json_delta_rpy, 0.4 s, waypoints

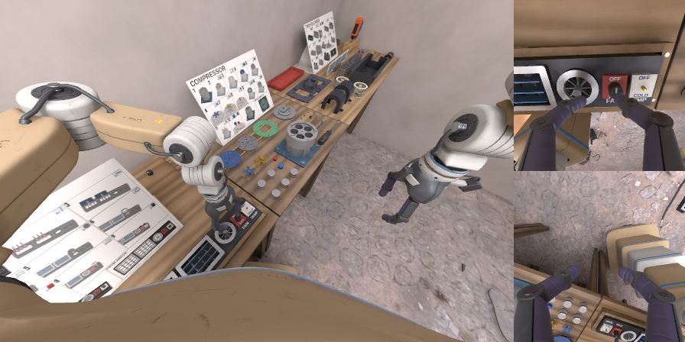R 297 -303 211, 0 0 -100, -98 21 0, 50, tips 0 -34 146, 0 33 146. L 271 100 84, -9 -13 -99, 83 -56 0, 36, tips 0 28 148, 0 -25 147. Base. Camera 91 4 608, 58 5 -81, 8 -100 0

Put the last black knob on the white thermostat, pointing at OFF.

{"right": {"position": {"x": -0.5, "y": 0.1, "z": 0.3}, "rotation": {"roll": -0.1, "pitch": 0.0, "yaw": 0.0}, "thumb": {"thumb_x": 0.0, "thumb_y": -0.2, "thumb_z": 0.0}, "index": {"index_x": 0.0, "index_y": 0.3, "index_z": 0.1}}, "left": {"position": {"x": 71.3, "y": 112.9, "z": 3.6}, "rotation": {"roll": 3.1, "pitch": -0.8, "yaw": 14.9}, "grip": 0.27, "thumb": {"thumb_x": 0.0, "thumb_y": -2.1, "thumb_z": -1.3}, "index": {"index_x": 0.0, "index_y": 0.4, "index_z": 0.1}}}
